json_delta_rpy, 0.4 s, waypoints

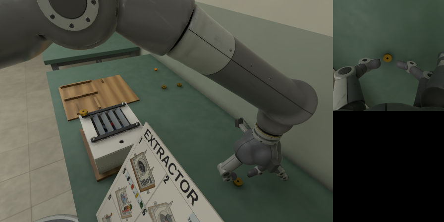R 721 -305 30, 0 1 -100, 92 -40 -1, 37, tips 0 -31 158, 30 125 157, 0 29 160, -30 123 159. Base. Camera 344 -406 511, 48 62 -63, 81 -58 5

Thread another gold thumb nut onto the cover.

{"arm": {"position": {"x": -2.9, "y": -0.8, "z": -34.7}, "rotation": {"roll": -0.6, "pitch": 0.0, "yaw": -0.1}, "thumb": {"thumb_x": 0.0, "thumb_y": 0.1, "thumb_z": 0.2}, "index": {"index_x": 0.0, "index_y": 0.0, "index_z": -0.1}, "middle": {"middle_x": 0.0, "middle_y": -0.4, "middle_z": -0.2}, "ring": {"ring_x": 0.0, "ring_y": 2.1, "ring_z": -1.7}}}
